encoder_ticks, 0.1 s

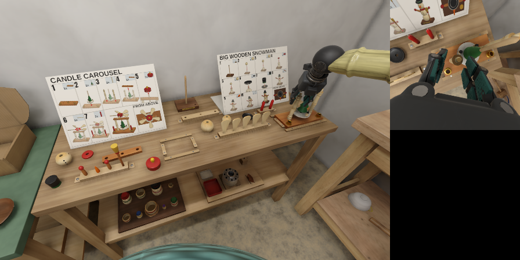R joints 130 57 46 101 88 64 57, 822 -438 964, 40 -12 -91, -27 -96 1, 44. Torso joints 538. Base. Head 3 43. Camera 134 3 1392, 73 3 -68, 5 -100 0
3527,2700,2574,3201,3044,2771,2694,44,538,0,0,2048,2078,2535

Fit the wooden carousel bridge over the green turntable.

3550,2706,2578,3208,3055,2793,2691,43,538,0,0,2048,2078,2535
